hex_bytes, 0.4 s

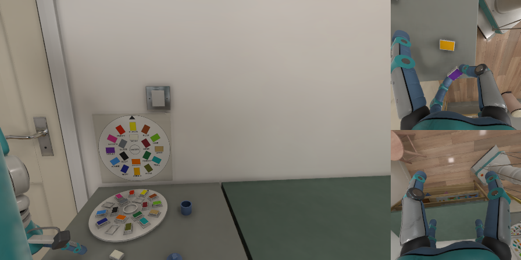R 513 -7 -247, 0 100 0, -66 0 75, 126, tips 0 -73 123, 72 0 123, 0 72 123, -72 0 123. L -312 361 248, 0 100 0, 69 0 -72, 22, tips 0 17 123, 92 0 111, 0 -19 123, -92 0 112. Base. Head 49 15. Camera 397, 0 25 97, 100 0 0

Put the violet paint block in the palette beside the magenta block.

800800800800800800000800800800800800800800800800800800800AAF5B97688057FB60CF048008008007AC80083980080080085E800840800800800800800
